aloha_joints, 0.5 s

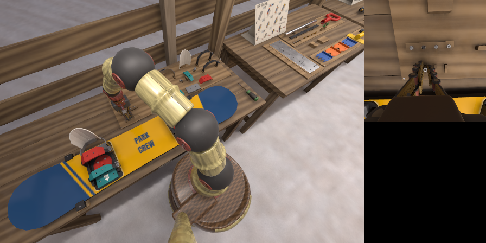R joints -13 28 33 79 0 39 18, 640 147 25, 1 0 -100, -8 -100 0, 11. Torso joints 222. Base. Camera 32 155 867, 38 -28 -88, -59 -81 0
[-0.235, 0.492, 0.568, 1.380, 0.002, 0.687, 0.312, 0.08, 0.222, 0.000, 0.000, 0.000]

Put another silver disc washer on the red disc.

[-0.234, 0.477, 0.563, 1.387, 0.002, 0.701, 0.311, 0.00, 0.222, 0.000, 0.000, 0.000]
